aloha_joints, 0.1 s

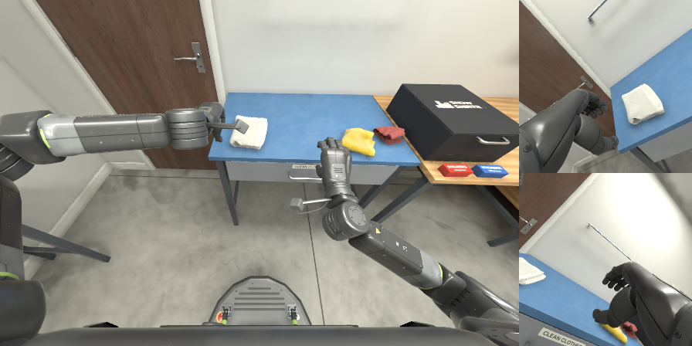R joints 18 43 -44 137 -40 -69 70, 468 -187 321, 81 -7 -58, 58 -5 81, 52, tips 15 14 124, 21 80 125, 4 80 125, -13 81 122, -28 82 109. L joints 100 42 -99 118 31 -75 89, 551 123 362, 42 0 -91, -91 0 -42, 52, tips 15 -14 124, 21 -80 125, 4 -80 125, -13 -81 122, -27 -83 109. Torso joints 277. Base. Head 0 48. Camera 96 0 703, 63 0 -78, 0 -100 0
[1.752, 0.725, -1.727, 2.060, 0.538, -1.304, 1.550, 0.54, 0.015, -0.014, 0.124, 0.021, -0.080, 0.125, 0.004, -0.080, 0.125, -0.013, -0.081, 0.122, -0.027, -0.083, 0.109, 0.321, 0.747, -0.761, 2.388, -0.693, -1.206, 1.214, 0.54, 0.015, 0.014, 0.124, 0.021, 0.080, 0.125, 0.004, 0.080, 0.125, -0.013, 0.081, 0.122, -0.028, 0.082, 0.109, 0.277, 0.000, 0.000, 0.000, -0.002, 0.838]

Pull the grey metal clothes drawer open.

[1.691, 0.738, -1.619, 2.085, 0.521, -1.357, 1.492, 0.54, 0.015, -0.013, 0.124, 0.021, -0.081, 0.125, 0.004, -0.080, 0.125, -0.012, -0.080, 0.122, -0.027, -0.083, 0.109, 0.277, 0.702, -0.691, 2.409, -0.696, -1.175, 1.151, 0.54, 0.015, 0.013, 0.124, 0.021, 0.080, 0.125, 0.004, 0.080, 0.125, -0.013, 0.081, 0.122, -0.028, 0.082, 0.109, 0.253, 0.000, 0.000, 0.000, -0.002, 0.838]
